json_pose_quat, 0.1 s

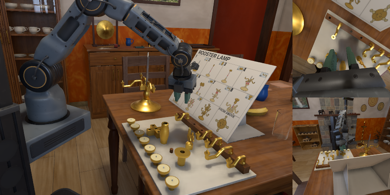R 361 -432 926, 33 0 -94, -1 -100 0, 30. Base. Camera -406 -669 1211, 83 44 -35, 48 -88 4
{"arm": {"position": [0.361, -0.432, 0.926], "rotation": [0.002, -0.986, 0.003, -0.169], "gripper": 0.030}, "base": [0.000, 0.000, 0.000]}

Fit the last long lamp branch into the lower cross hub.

{"arm": {"position": [0.336, -0.473, 0.912], "rotation": [-0.015, -0.981, 0.075, -0.177]}}
